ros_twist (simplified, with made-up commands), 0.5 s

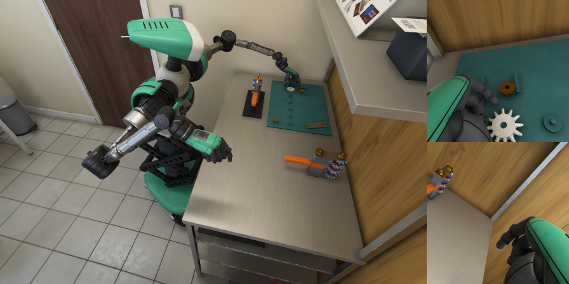R 414 -405 253, 31 1 -95, 95 0 31, 39, tips 15 10 125, 16 84 126, 7 44 74, -10 40 66, -21 39 59. L 648 499 29, 14 -42 -90, -95 -33 0, 46, tips 15 -5 124, 15 -88 125, 6 -44 74, -10 -40 66, -22 -39 59. Base. Camera 542 -860 815, -21 67 -71, 96 30 -1

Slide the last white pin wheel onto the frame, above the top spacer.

right_twist: {linear: {x: 0.000, y: 0.000, z: 0.000}, angular: {x: 0.00, y: 0.00, z: 0.00}}
right_gripper: {position: 0.040}
right_thumb: {thumb_x: 0.000, thumb_y: 0.000, thumb_z: 0.000}
right_index: {index_x: 0.000, index_y: 0.000, index_z: 0.000}
right_middle: {middle_x: 0.000, middle_y: 0.000, middle_z: 0.000}
right_ring: {ring_x: 0.000, ring_y: 0.000, ring_z: 0.000}
right_little: {little_x: 0.000, little_y: 0.000, little_z: 0.000}
left_twist: {linear: {x: 0.000, y: -0.001, z: -0.003}, angular: {x: 0.00, y: 0.00, z: 0.00}}
left_gripper: {position: 0.038}
left_thumb: {thumb_x: 0.000, thumb_y: -0.010, thumb_z: 0.000}
left_index: {index_x: 0.000, index_y: 0.010, index_z: 0.000}
left_middle: {middle_x: 0.000, middle_y: 0.000, middle_z: 0.000}
left_ring: {ring_x: 0.000, ring_y: 0.000, ring_z: 0.000}
left_little: {little_x: 0.000, little_y: 0.000, little_z: 0.000}
cmd_vel: {linear: {x: 0.000, y: 0.000}, angular: {z: 0.000}}
